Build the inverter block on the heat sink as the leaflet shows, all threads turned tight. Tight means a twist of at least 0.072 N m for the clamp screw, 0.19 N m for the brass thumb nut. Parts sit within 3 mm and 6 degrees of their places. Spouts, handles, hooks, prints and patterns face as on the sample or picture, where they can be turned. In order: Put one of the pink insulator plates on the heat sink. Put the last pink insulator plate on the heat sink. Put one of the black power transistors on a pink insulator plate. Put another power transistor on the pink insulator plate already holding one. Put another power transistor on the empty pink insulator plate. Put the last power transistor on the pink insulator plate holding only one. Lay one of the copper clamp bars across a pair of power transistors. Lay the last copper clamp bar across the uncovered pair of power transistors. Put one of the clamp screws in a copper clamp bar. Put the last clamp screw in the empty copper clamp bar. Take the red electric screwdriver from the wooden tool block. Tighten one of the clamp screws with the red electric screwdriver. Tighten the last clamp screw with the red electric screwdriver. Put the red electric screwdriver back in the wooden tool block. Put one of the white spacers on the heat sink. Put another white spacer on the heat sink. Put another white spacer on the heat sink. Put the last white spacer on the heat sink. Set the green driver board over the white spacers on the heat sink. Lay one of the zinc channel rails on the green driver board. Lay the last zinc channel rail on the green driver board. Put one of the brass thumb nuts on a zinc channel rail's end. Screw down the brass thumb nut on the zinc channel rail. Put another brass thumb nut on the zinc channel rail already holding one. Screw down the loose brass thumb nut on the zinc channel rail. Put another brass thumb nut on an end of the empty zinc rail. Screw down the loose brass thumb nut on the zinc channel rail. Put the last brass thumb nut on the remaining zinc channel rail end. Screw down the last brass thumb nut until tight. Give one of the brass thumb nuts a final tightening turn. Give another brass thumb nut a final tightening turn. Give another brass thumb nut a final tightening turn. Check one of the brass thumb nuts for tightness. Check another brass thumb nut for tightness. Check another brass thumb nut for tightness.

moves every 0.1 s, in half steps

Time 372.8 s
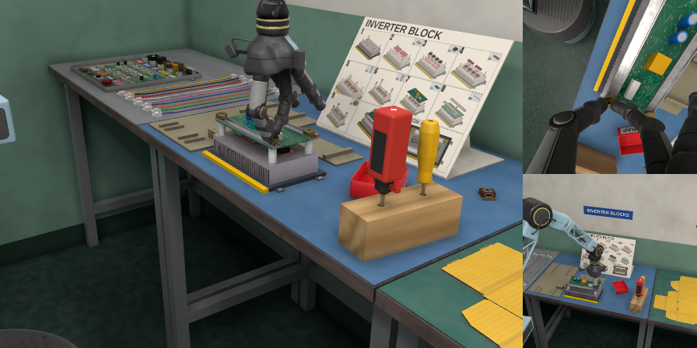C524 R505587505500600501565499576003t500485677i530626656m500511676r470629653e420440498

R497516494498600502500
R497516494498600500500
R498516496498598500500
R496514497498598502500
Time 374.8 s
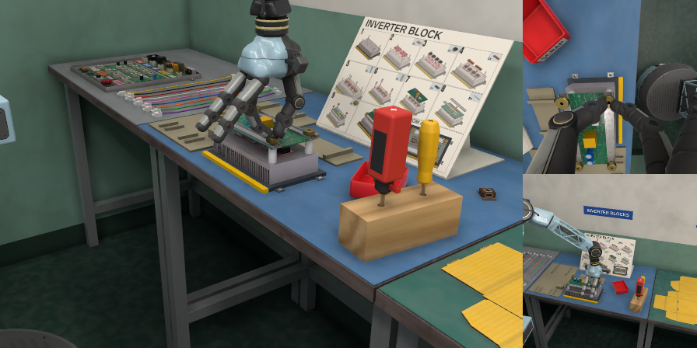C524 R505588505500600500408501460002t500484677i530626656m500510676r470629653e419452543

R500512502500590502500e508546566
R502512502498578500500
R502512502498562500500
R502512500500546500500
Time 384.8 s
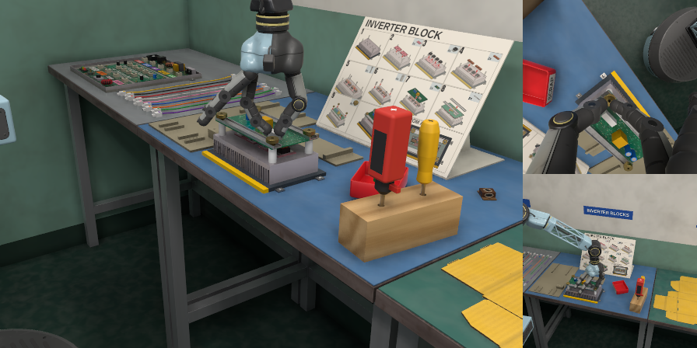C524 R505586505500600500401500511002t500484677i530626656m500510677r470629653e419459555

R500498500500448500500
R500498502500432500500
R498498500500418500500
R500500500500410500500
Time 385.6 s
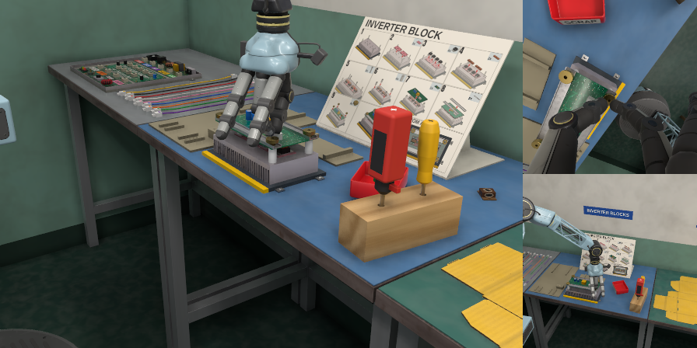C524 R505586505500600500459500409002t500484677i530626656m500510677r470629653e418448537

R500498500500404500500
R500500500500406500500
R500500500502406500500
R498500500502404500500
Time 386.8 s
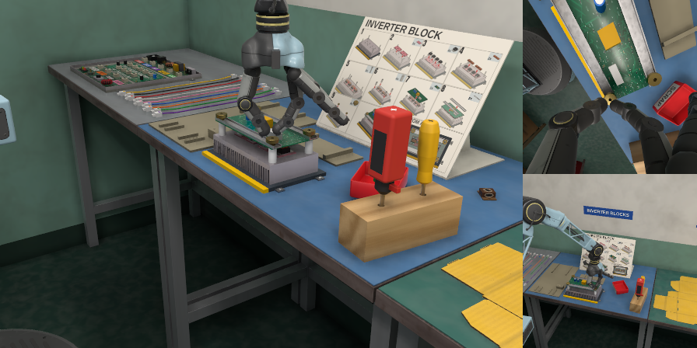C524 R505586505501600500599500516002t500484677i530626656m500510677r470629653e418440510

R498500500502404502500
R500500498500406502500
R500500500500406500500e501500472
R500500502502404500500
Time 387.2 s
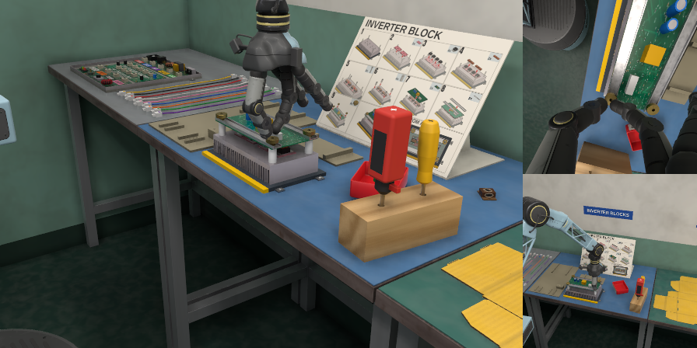C524 R505586505500600500564500577002t500484677i530626656m500510677r470629653e419440502

R500500500502404500500
R500500498500406500500
R498500500500406500500
R500500502500404500500
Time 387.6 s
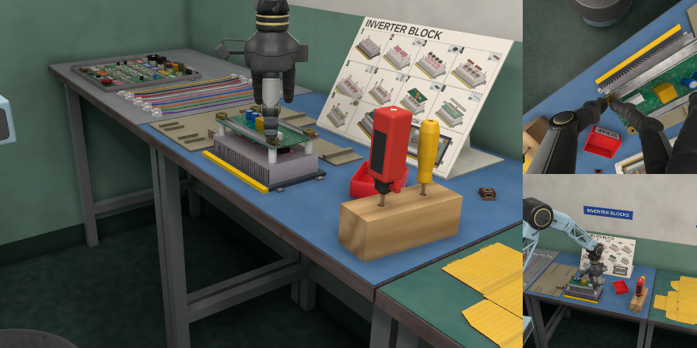C524 R505586505500600500497500600002t500484677i530626656m500510677r470629652e419440495

R500500500502404500500
R500500500502406500500
R500500500500406500500
R500502500500404500500
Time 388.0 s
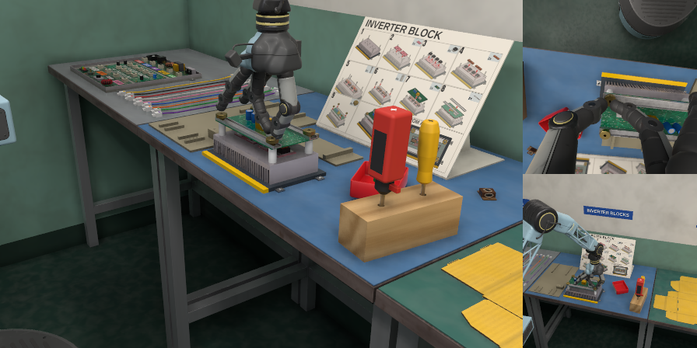C524 R505586505500600500432500573002t500484677i530626656m500510677r470629652e420441487

R500500500500404500500
R500500498502406500500
R500500500502412500500
R500500500500422500500
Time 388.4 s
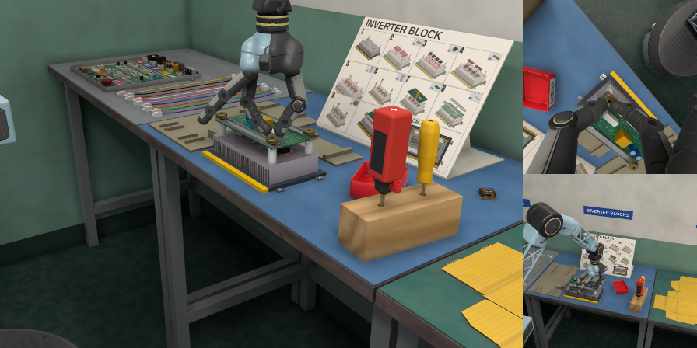C524 R505586505500600500401500514002t500484677i530626656m500510677r470629653e420442478

R500504500500438500500
R498512502500454500500
R500514502500472500500e512512480
R500514502
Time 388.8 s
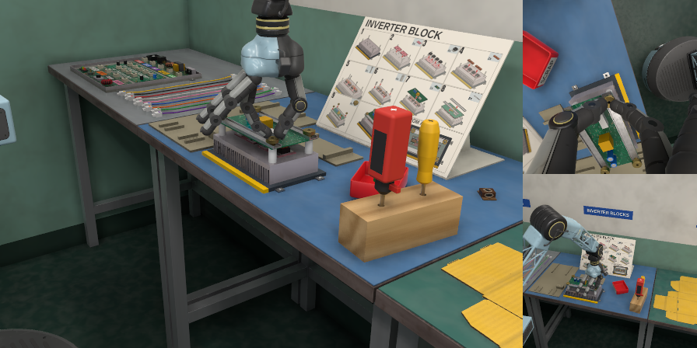C524 R505588505500600500401500484002t500484677i530626656m500510677r470629653e422444473

R500512500500512500500
R500514500500532500500
R500514500500552500500
R500514500500568500500
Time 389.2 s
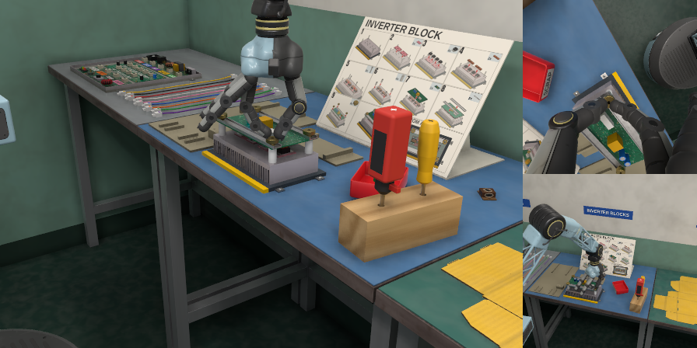C524 R505588505500600500401500511002t500484677i530626656m500510676r470629653e422444475

R500514498500582500500
R502514498500592500500
R502514498500598500500
R500514498500600502500
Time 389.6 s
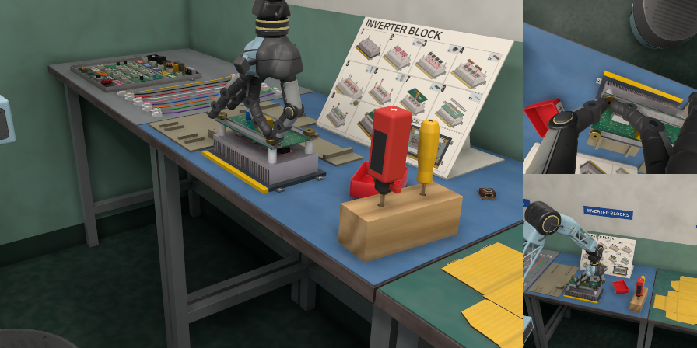C524 R505588505501600500429500570002t500484677i530626656m500510676r470629653e421442483

R500514498498600502500
R500514496498600500500
R500514496498598500500
R500514496498598500500
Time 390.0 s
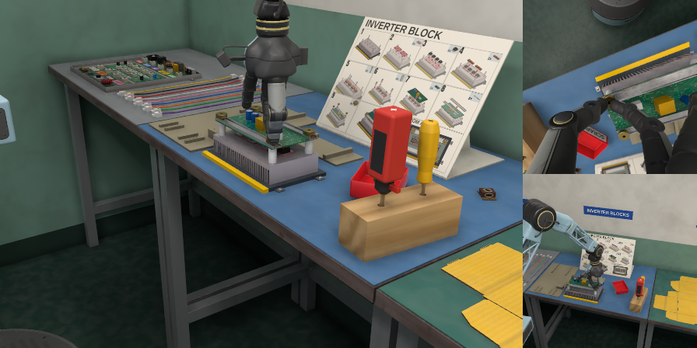C524 R505588505500600500492500600002t500484677i530626656m500510676r470629653e421441491

R500512496498600500500
R500512496498600500500
R499514494500598500500
R497514494500598500500
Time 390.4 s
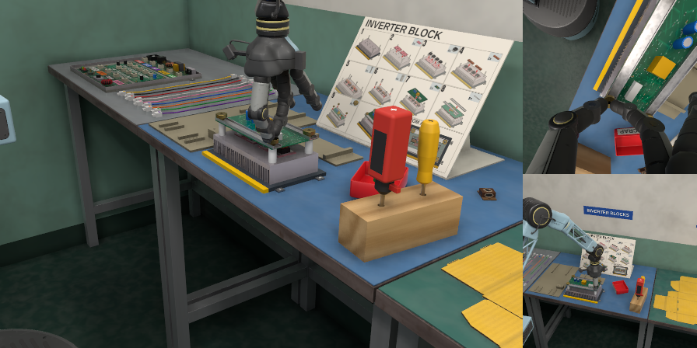C524 R505588505501600501560499580002t500485677i530626656m500510676r470629653e420441499

R497512494498598502500
R498512496498600502500
R498512496498600502500
R498512496498598502500
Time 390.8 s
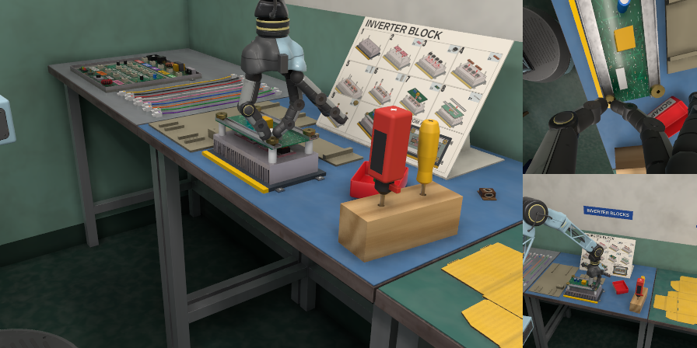C524 R505588505501600501598499520002t500485677i530626656m500511676r470629653e420441507

R498512496498598502500
R498512496498598502500
R496512497498600502500m500500501
R496512498498602500500
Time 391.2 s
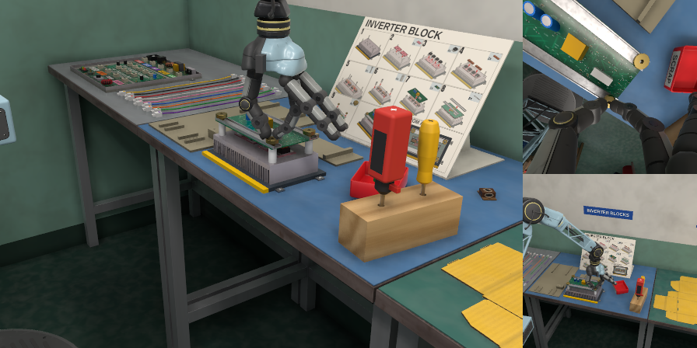C524 R505588505500600500587500451002t500484677i530626656m500510676r470629653e419442516

R496512498498602500500m500501501
R496512500500602502500
R498512500500602502500
R496510500498602502500
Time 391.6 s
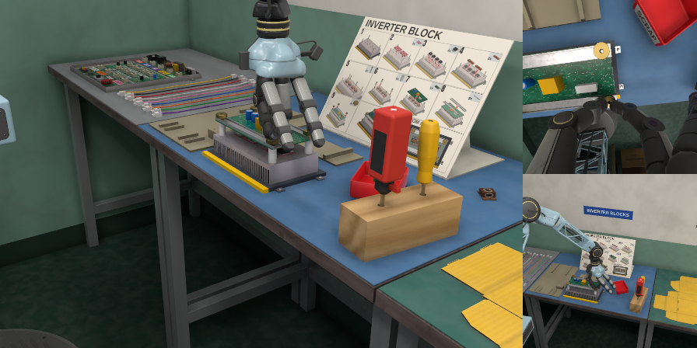C524 R505588505501600500531500405002t500484677i530626656m500509676r470629653e419445525

R496510500498600502500e503524558
R498510500500598500500
R500510500500598500500
R500510500498598500500
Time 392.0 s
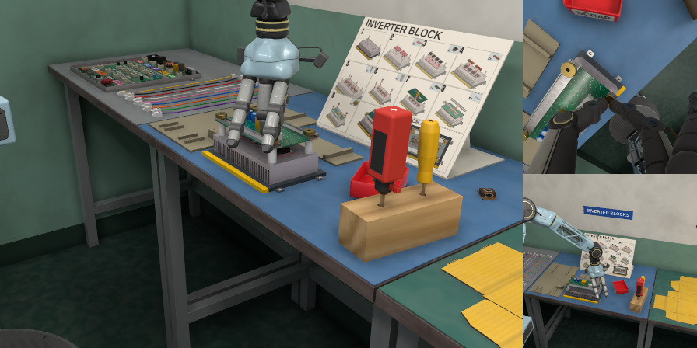C524 R505588505500600501460501408001t500484677i530626656m500509675r470629653e419449535

R500510500498598502500m500503502
R500510500500600500500
R502510500500600500500
R502510498498598500500
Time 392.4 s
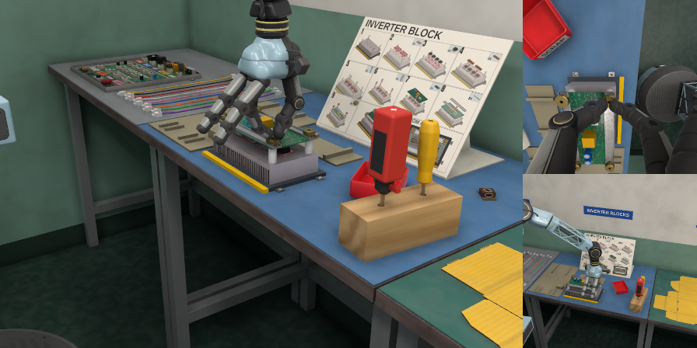C524 R505588505501600501410501457001t500484677i530626656m500508675r470629653e419454546

R502510498498592502500
R500508498500582500500
R500508500500566500500
R500508500500550500500
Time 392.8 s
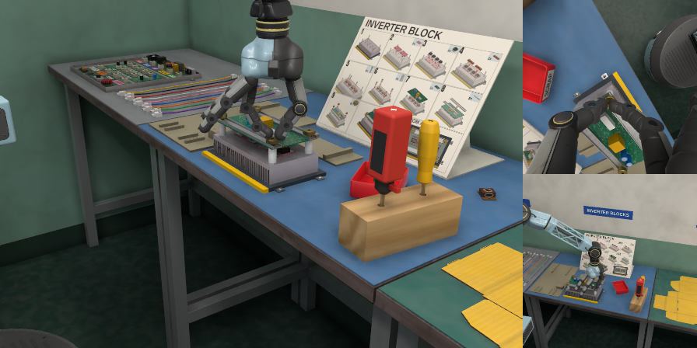C524 R505588505501600500401501510000t500484677i530626656m500508675r470629653e419459554

R500508500500530502500
R498508502
R498508502500504500500
hold
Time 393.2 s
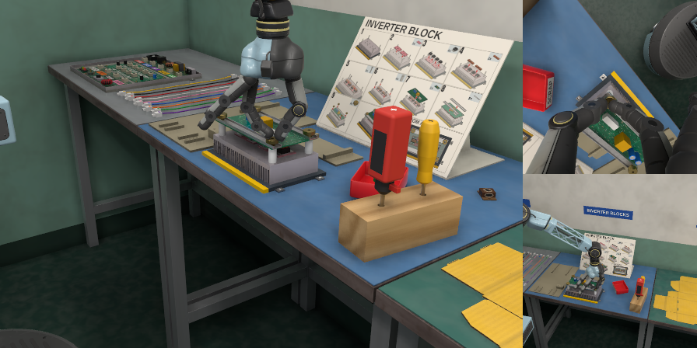C524 R505589505500600500402500519000t500484677i530626656m500507675r470629653e420461555

hold
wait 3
R500496502
R500486502500498500500
R500486500500484500500
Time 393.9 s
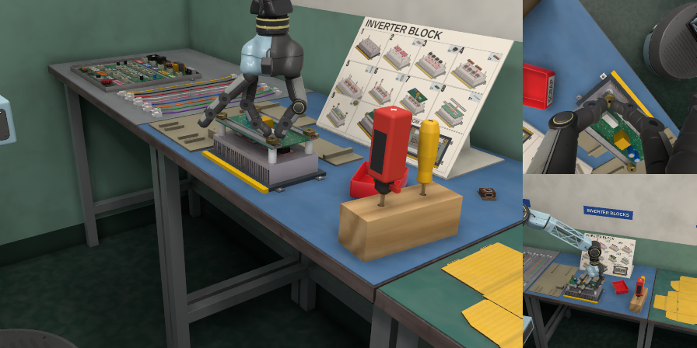C524 R505587505500600500401500516004t500484677i530626656m500511677r470629653e419460555

R500492500500468500500
R502498498500450500500e500486482
R500500498500434500500
R500500500500420500500
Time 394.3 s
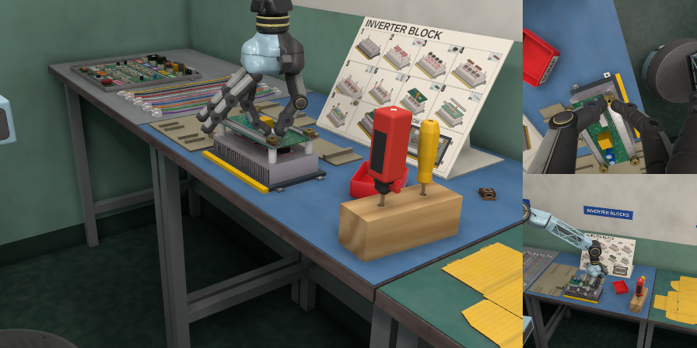C524 R505587505500600500403500475004t500484677i530626656m500511677r470629653e418457551

R500500500500408500500
R500500500500404500500
R500500500500404500500
R500500500500404500500
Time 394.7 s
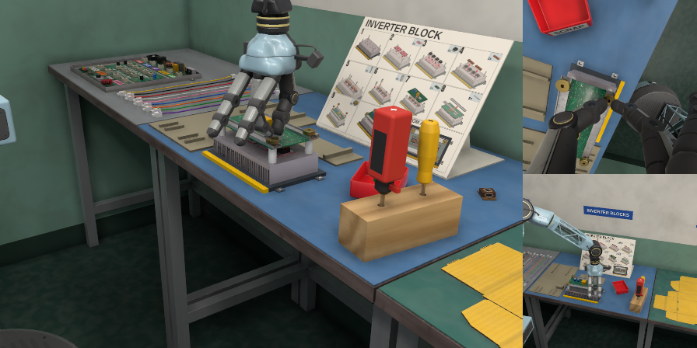C524 R505587505500600500444500417004t500484677i530626656m500511677r470629653e418451541

R500498500502402500500
R498498502502402500500
R498500500500404500500
R498500502500404500500
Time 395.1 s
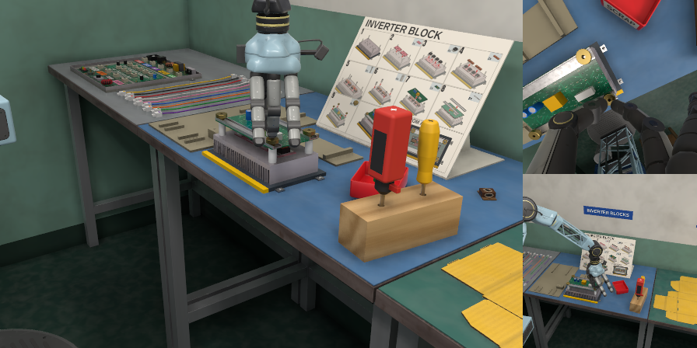C524 R505587505500600500513500401004t500484677i530626656m500511677r470629652e418446531

R500500500500404500500
R500500498502404500500
R500500498502404500500
R500500498500402500500
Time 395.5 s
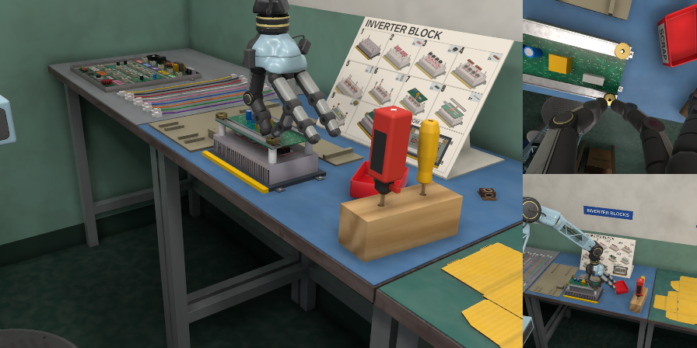C524 R505587505500600500576500435004t500484677i530626656m500511677r470629652e418443521

R500500500500402500500
R500500500500404500500
R500500500500410500500
R498500500502420502500
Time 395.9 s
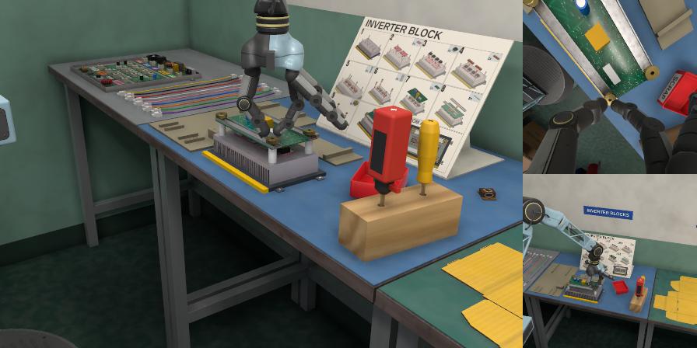C524 R505587505500600500600500499004t500484677i530626656m500511677r470629652e418441513

R498504500502436502500
R500510500500452500500
R500512500500470500500
R500512500500488500500
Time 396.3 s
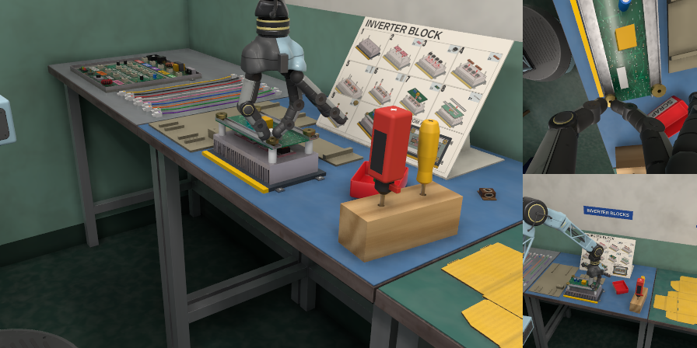C524 R505588505500600500595500530003t500484677i530626656m500511677r470629653e419441508

R500514500500508500500
R498516500500526500500
R496516500500546502500
R496514498500564502500
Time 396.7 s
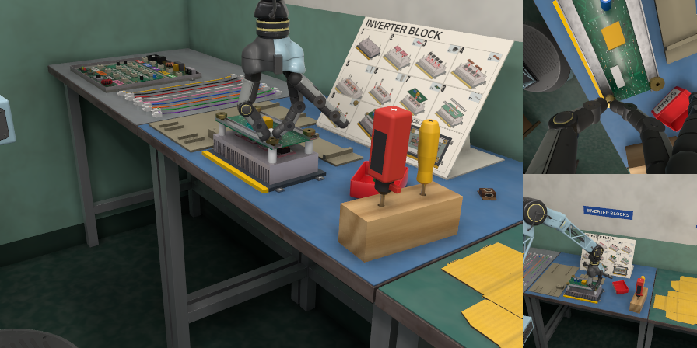C524 R505588505501600500600499508002t500484677i530626656m500510675r470629653e420441510

R498514498500580502500
R498514498498592502500m500502501
R498514498498598502500e504514554
R498514500498600500500
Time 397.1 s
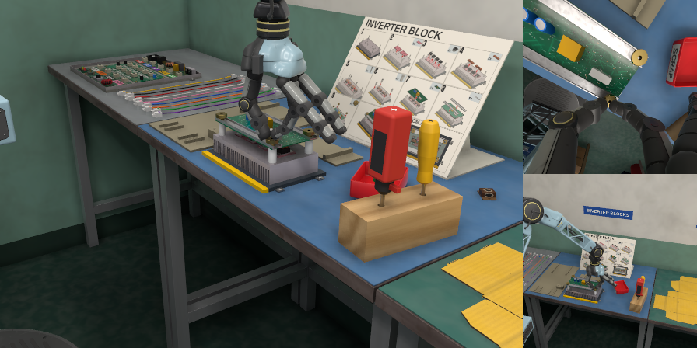C524 R505589505500600500583500445001t500484677i530626656m500509674r470629653e420443518

R500512500498600500500
R500512500500602500500
R500512502500600500500
R502512500498600500500
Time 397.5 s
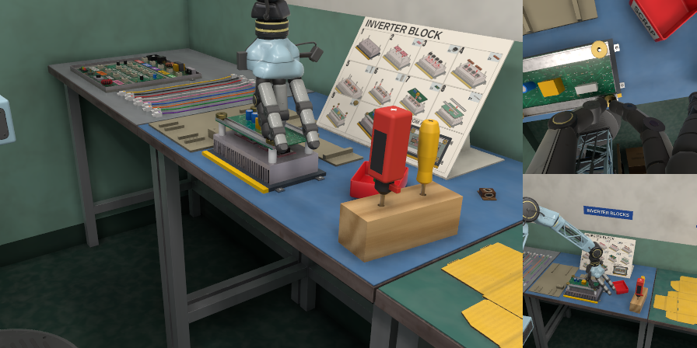C524 R504589505500600501525501403001t500483677i530626656m500508674r470629653e419445527

R502512500498600500500
R502512500498600500500
R502510498498602500500
R502510496498602500500
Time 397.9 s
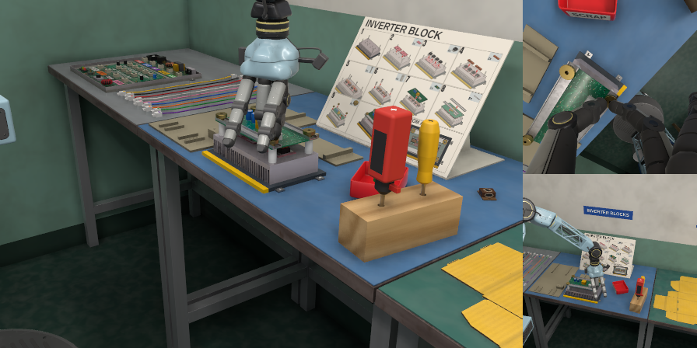C524 R505589505500600500462501407002t500483677i530626656m500508674r470629653e419449537

R502510496498600500500
R500510496498600500500
R500510496498600500500
R498510496500598502500
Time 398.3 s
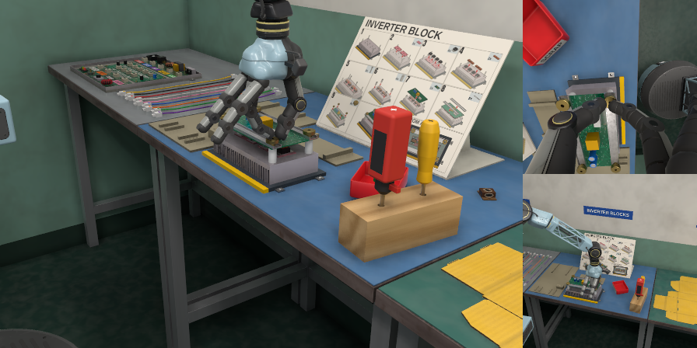C524 R505589505501600500407501464002t500482678i530626656m500507674r470629653e419455548

R498510496500588502500
R498510498498576500500e505536546
R498510498498560500500e505532540
R498506500500542502500
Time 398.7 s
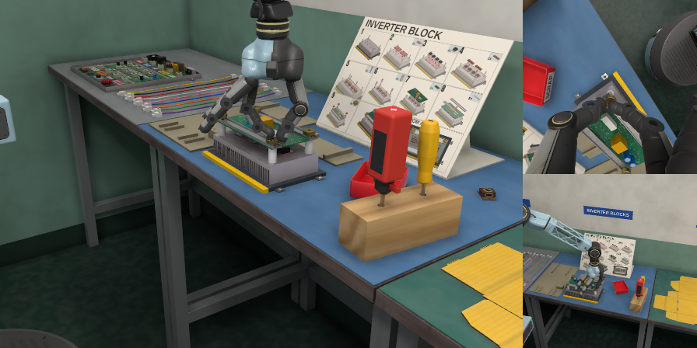C524 R505589505501600500401501513001t500482678i530626656m500507674r470629653e420461556

R498498498500522502500
R496490500
R496486502m500503502
R500486502t500501500m500501501
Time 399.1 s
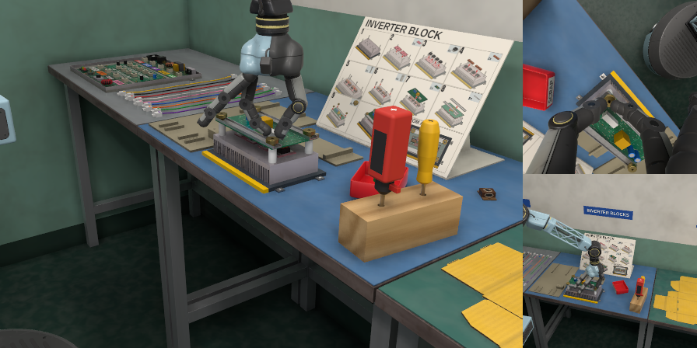C524 R505587505500600500402500519004t500483678i530626656m500511676r470629653e419461557

R502490500
hold
hold
hold
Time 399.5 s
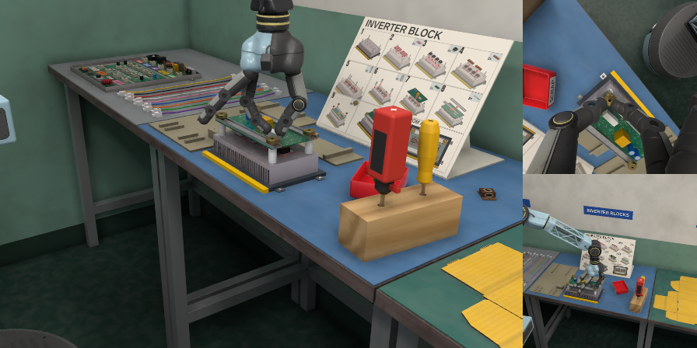C524 R505586505500600500402500519004t500483678i530626656m500511677r470629653e419461557

R500504500500484500500t500480498i500499501m500528499r500495504
R498508500500466500500t500474489m500529492
R498506500500450500500t500481484m500520487r500497503
R500502500500438500500t500493483m500504486
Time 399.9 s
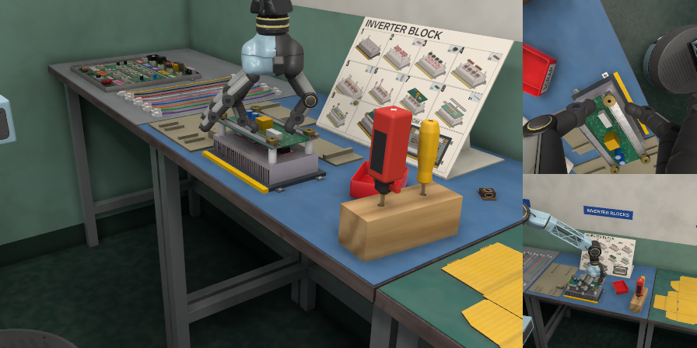C524 R505587505500600500400500491048t500463667i530625657m500535667r470626656e419459554

R500500498500422500500t500502488m500495491
R500500498500412500500t500504494m500492496
R500500500500406500500t500503498m500491499
R500500500500404500500t500503500m500494499
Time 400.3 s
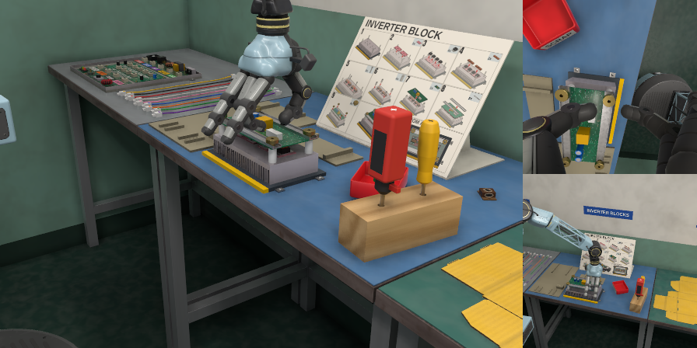C524 R505587505500600500428500431035t500468657i530625657m500526661r470625657e419453545

R500500500502402500500t500505501m500496499
R500498498502402500500t500506501m500498500
R498500498500402500500t500504500i500499501m500497499r500499501
R498500500500404500500t500499500i500500501m500499500r500499500
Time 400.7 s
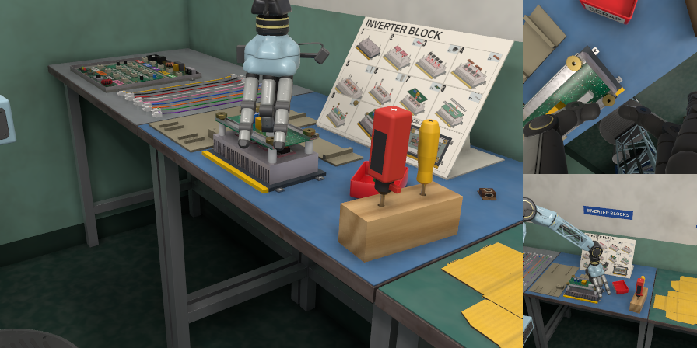C524 R505587505500600500493500400027t500473658i530624657m500523660r470625657e418447534

R500500500500414500500t500502500
R500498500502428500500t500501500i500499501m500498500
R498502500502444500500t500501500i500499500m500501500r500504497
R500506500500458500500t500501500i500501499
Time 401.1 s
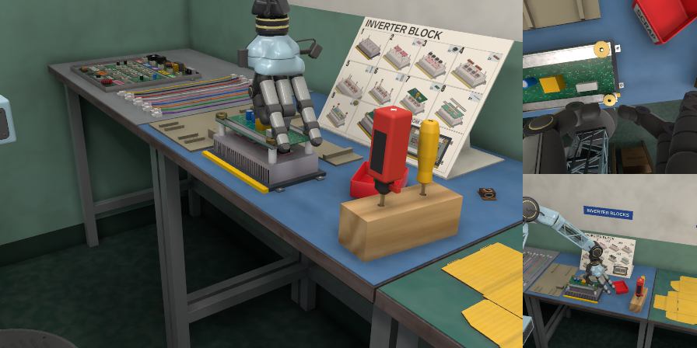C524 R505587505500600500542500409026t500473658i530621660m500523660r470620661e418444526

R500514500500476500500i500504497e508506499
R500522500i500503497r500504496
R500524500i500502498
R500520500500500500500
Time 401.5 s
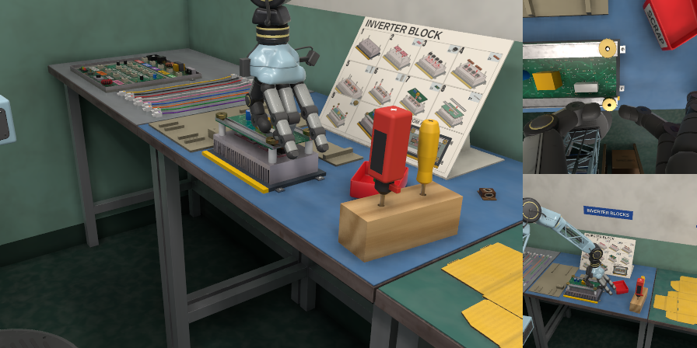C524 R505592505500600500548500412026t500474658i530624657m500524660r470622660e421446526

R500514500r500504496
R500508500r500503497
hold
hold
R498500500
